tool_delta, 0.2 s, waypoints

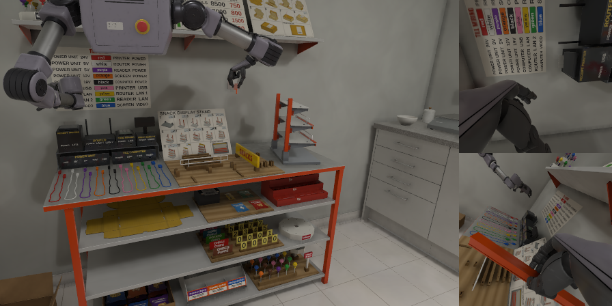R 37 123 1637, -10 100 0, -99 -10 5, 13, tips 14 33 124, 22 60 126, 5 61 125, -12 43 56, -28 40 51. L -818 201 1336, -86 51 -6, 19 21 -96, 96, tips 15 12 123, 26 -105 124, 5 -106 125, -16 -106 122, -40 -102 103. Base. Camera 555, 1 29 96, 100 -2 0

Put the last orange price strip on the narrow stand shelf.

R503498488499500497487t502508498i500495498m500497499r500499500l500499500 L500500500500501500500 B500499500
